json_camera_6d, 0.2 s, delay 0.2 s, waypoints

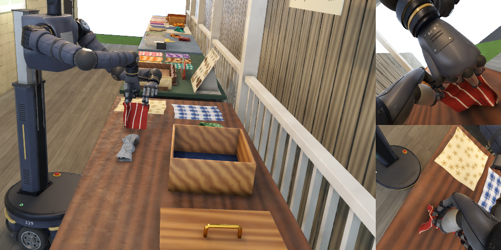R -308 -118 1972, -10 96 -25, 2 25 97, 0, tips 13 37 124, 23 51 125, 6 51 125, -10 43 56, -22 42 51. L -213 -109 1968, -10 97 -23, 1 23 97, 0, tips 15 -39 125, 25 -53 126, 6 -54 125, -10 -43 56, -22 -41 51. Base. Camera 686, 8 -94 -33
{"right": {"position": [-0.308, -0.118, 1.972], "rotation": [-0.995, -0.095, 0.042, 0.017, 0.252, 0.968], "gripper": 0.000, "thumb": [0.013, 0.037, 0.124], "index": [0.023, 0.051, 0.125], "middle": [0.006, 0.051, 0.125], "ring": [-0.010, 0.043, 0.056], "little": [-0.022, 0.042, 0.051]}, "left": {"position": [-0.213, -0.109, 1.968], "rotation": [-0.995, -0.097, 0.036, 0.013, 0.229, 0.973], "gripper": 0.000, "thumb": [0.015, -0.039, 0.125], "index": [0.025, -0.053, 0.126], "middle": [0.006, -0.054, 0.125], "ring": [-0.010, -0.043, 0.056], "little": [-0.022, -0.041, 0.051]}, "base": [0.000, 0.000, 0.000]}

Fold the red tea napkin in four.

{"right": {"position": [-0.309, -0.116, 1.975], "rotation": [-0.994, -0.100, 0.040, 0.015, 0.243, 0.970], "gripper": 0.000, "thumb": [0.017, 0.054, 0.118], "index": [0.022, 0.045, 0.123], "middle": [0.005, 0.043, 0.121], "ring": [-0.011, 0.044, 0.055], "little": [-0.022, 0.042, 0.050]}, "left": {"position": [-0.213, -0.107, 1.971], "rotation": [-0.995, -0.095, 0.038, 0.016, 0.226, 0.974], "gripper": 0.000, "thumb": [0.017, -0.058, 0.118], "index": [0.022, -0.043, 0.122], "middle": [0.006, -0.046, 0.121], "ring": [-0.011, -0.042, 0.056], "little": [-0.021, -0.041, 0.051]}, "base": [0.000, 0.000, 0.000]}
